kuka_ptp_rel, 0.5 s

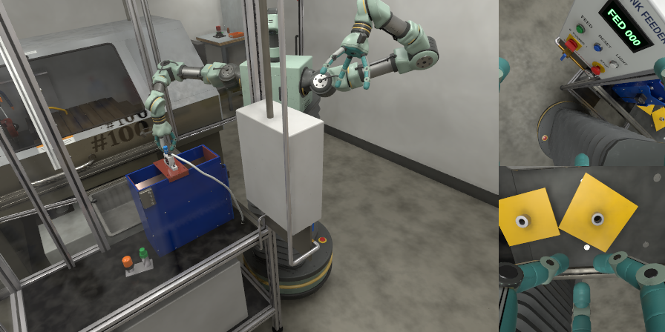R joints 56 95 -71 123 -122 91 -27, 295 -478 225, 0 0 -100, -87 -48 0, 28, tips 0 -23 146, 19 11 146, -19 11 147. L joints 30 107 32 127 -89 113 -30, 269 343 616, 55 -18 -81, 58 -61 53, 142, tips 0 82 147, 71 -41 147, -71 -41 147. Torso joints 437. Base. Camera 1364 586 1001, -73 -42 -53, -44 89 -9

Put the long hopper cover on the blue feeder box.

R: PTP_REL {A1 -8.52, A2 -4.54, A3 -8.64, A4 -10.31, A5 0.15, A6 -19.45, A7 5.00}
R: GRIP(59.9)
R: SET_thumb({thumb_x 0.0, thumb_y -6.8, thumb_z 0.0})
R: SET_index({index_x 5.6, index_y 4.2, index_z -0.1})
R: SET_middle({middle_x -5.6, middle_y 3.3, middle_z 0.0})
L: PTP_REL {A1 0.07, A2 -0.07, A3 -0.06, A4 -0.02, A5 -0.08, A6 0.09, A7 -0.08}
